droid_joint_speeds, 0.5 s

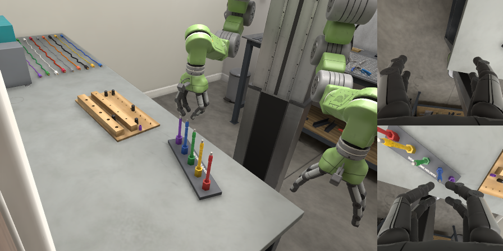R joints -15 -47 88 70 123 144 -143, 386 -117 186, 1 0 -100, 18 -98 0, 20, tips 18 -18 147, 18 18 147, -18 18 147, -18 -18 147. L joints 26 -16 72 55 122 145 -174, 452 376 178, 0 0 -100, 0 -100 0, 126, tips 18 74 147, 18 -74 147, -18 -74 147, -18 74 147. Torso joints 841. Base. Camera 1054 394 670, -67 -51 -54, -65 76 8

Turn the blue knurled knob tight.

[0.00, 0.04, -0.12, 0.03, 0.07, -0.09, 0.05, 0.84, 0.000, 0.000, 0.000, 0.000, 0.000, 0.000, 0.000, 0.000, 0.000, 0.000, 0.000, 0.000, 0.00, 0.00, 0.00, 0.00, 0.00, 0.00, 0.00, 0.00, 0.000, 0.000, 0.000, 0.000, 0.000, 0.000, 0.000, 0.000, 0.000, 0.000, 0.000, 0.000, 0.000, 0.000, 0.000, 0.000]
